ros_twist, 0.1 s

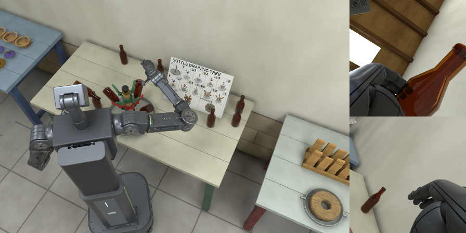R 520 -331 299, 48 13 -87, 84 22 50, 81, tips 13 -10 103, 18 89 104, 3 90 105, -10 90 103, -23 88 85. L 432 34 310, 79 -56 26, 46 25 -85, 43, tips 13 -10 104, 17 -65 105, 3 -65 105, -10 -67 102, -23 -65 92. Base. Camera -750 -302 1727, 54 -9 -84, -18 -98 -1

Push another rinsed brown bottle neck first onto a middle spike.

right_twist: {linear: {x: 0.000, y: 0.000, z: 0.000}, angular: {x: 0.00, y: 0.00, z: 0.00}}
right_gripper: {position: 0.081}
right_thumb: {thumb_x: 0.000, thumb_y: 0.000, thumb_z: 0.000}
right_index: {index_x: 0.000, index_y: 0.000, index_z: 0.000}
right_middle: {middle_x: 0.000, middle_y: 0.000, middle_z: 0.000}
right_ring: {ring_x: 0.000, ring_y: 0.000, ring_z: 0.000}
right_little: {little_x: 0.000, little_y: 0.000, little_z: 0.000}
left_twist: {linear: {x: -0.089, y: -0.107, z: 0.026}, angular: {x: 0.55, y: -1.25, z: 0.15}}
left_gripper: {position: 0.028}
left_thumb: {thumb_x: 0.000, thumb_y: 0.000, thumb_z: 0.000}
left_index: {index_x: 0.000, index_y: 0.000, index_z: 0.000}
left_middle: {middle_x: 0.000, middle_y: 0.000, middle_z: 0.000}
left_ring: {ring_x: 0.000, ring_y: 0.000, ring_z: 0.000}
left_little: {little_x: 0.000, little_y: 0.000, little_z: 0.000}
cmd_vel: {linear: {x: 0.000, y: 0.000}, angular: {z: 0.00}}
